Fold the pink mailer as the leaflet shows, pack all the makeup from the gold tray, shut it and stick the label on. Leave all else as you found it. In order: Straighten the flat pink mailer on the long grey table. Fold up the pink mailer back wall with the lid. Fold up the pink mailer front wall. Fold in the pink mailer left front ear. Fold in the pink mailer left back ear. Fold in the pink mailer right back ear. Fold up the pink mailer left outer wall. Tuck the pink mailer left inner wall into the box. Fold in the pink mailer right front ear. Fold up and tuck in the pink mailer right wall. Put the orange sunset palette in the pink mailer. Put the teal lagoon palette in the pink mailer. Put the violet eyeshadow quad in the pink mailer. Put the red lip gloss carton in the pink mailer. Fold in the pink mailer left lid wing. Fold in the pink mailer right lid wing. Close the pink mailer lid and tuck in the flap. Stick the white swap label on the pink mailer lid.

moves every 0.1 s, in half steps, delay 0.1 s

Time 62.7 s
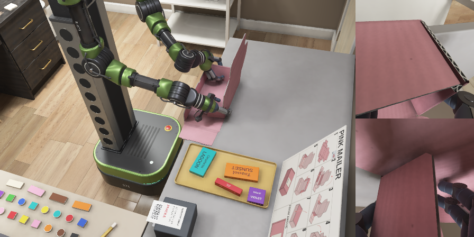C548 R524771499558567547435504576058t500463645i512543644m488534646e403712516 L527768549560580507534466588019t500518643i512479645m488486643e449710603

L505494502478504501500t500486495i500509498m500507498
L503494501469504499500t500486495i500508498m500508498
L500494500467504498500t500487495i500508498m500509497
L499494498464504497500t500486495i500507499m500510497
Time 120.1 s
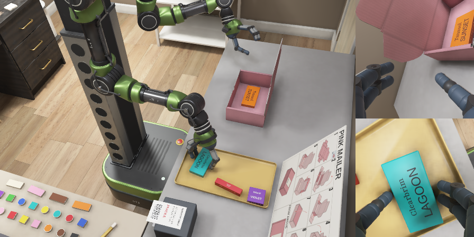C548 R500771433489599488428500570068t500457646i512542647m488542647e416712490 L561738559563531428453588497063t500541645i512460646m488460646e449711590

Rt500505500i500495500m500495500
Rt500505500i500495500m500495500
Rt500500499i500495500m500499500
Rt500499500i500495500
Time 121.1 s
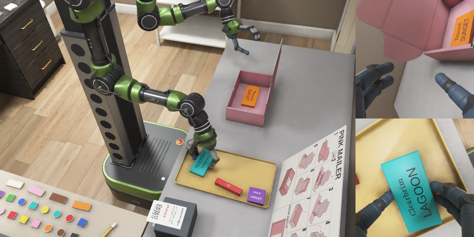C548 R500771433489599488428500570058t500459646i512532647m488538647e416712490 L561738559563531428453588497063t500541645i512460646m488460646e449711590

Ri500492498m500492499
R498496501t500512498i500490498m500491499
R498478501m500490499
R498456501
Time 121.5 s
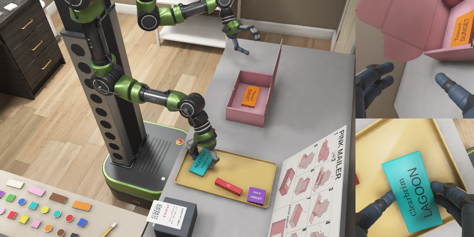C548 R500771433489599488428500570055t500462645i512532646m488537647e416712490 L561738559563531428453588497063t500541645i512460646m488460646e449711590

R498438501
R498434501
R497450499
hold
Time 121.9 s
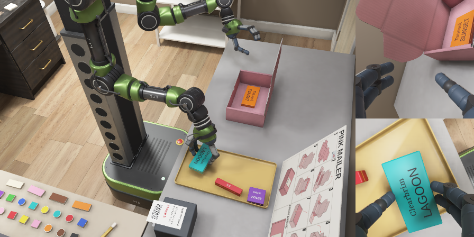C548 R500763433489599488428500570055t500462645i512532646m488537647e415712490 L561738559563531428453588497063t500541645i512460646m488460646e449711590

hold
R500496500
hold
hold
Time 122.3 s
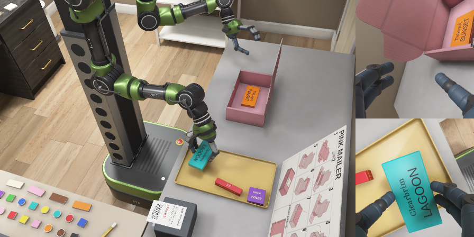C548 R499760433489599488428500570055t500462645i512531646m488537647e416712490 L561738559563531428453588497063t500541645i512460646m488460646e449711590

R528488530500498500500
R557476560503494501500
R581468583503492501500
R589466592503490501500
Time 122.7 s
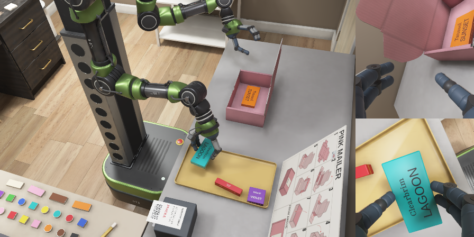C548 R503759436489599489427500569055t500462645i512531646m488537647e418712489 L561738559563531428453588497063t500541645i512460646m488460646e449711590

R593464595501488502500
R594462596501488502500
R592464597503488501500
R590464598503490501500
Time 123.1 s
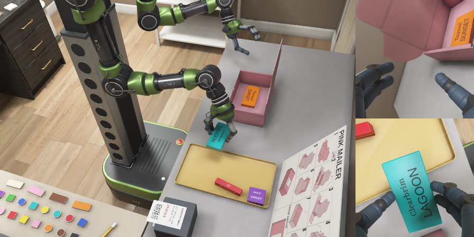C548 R520753453489599488423499564055t500462645i512531646m488537647e430711486 L561738559563531428453588497063t500541645i512460646m488460646e449711590

R587468600503490501500
R581472603502490499500
R574480610502488499500
R566486617500488500500
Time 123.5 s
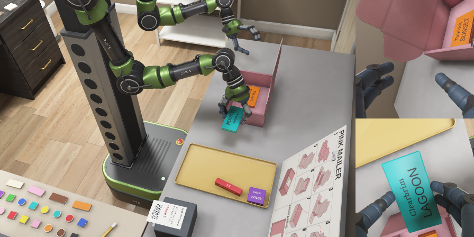C548 R534748469489599489419498559055t500462645i512531646m488537647e442709488 L561738559563531428453588497063t500541645i512460646m488460646e449711590

R559492621499490498500
R557498624499490498500
R555502625501490497500
R553504626501490497500
